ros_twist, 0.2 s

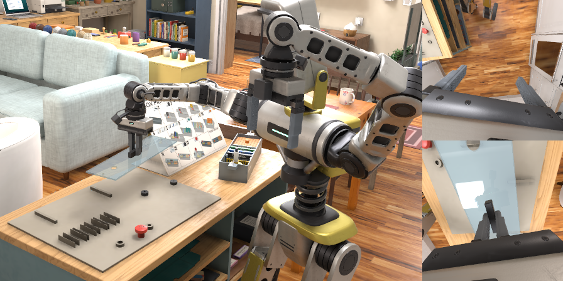R 275 -517 182, 1 0 -100, 47 -88 0, 14. L 391 242 511, 0 0 -100, 0 100 0, 110. Base. Camera 1121 978 878, -58 -74 -35, -80 60 5

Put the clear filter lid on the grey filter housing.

right_twist: {linear: {x: -0.029, y: 0.009, z: -0.015}, angular: {x: 0.00, y: 0.00, z: 0.00}}
right_gripper: {position: 0.000}
left_twist: {linear: {x: 0.000, y: 0.000, z: 0.000}, angular: {x: 0.00, y: 0.00, z: 0.00}}
left_gripper: {position: 0.110}
cmd_vel: {linear: {x: 0.000, y: 0.000}, angular: {z: 0.00}}
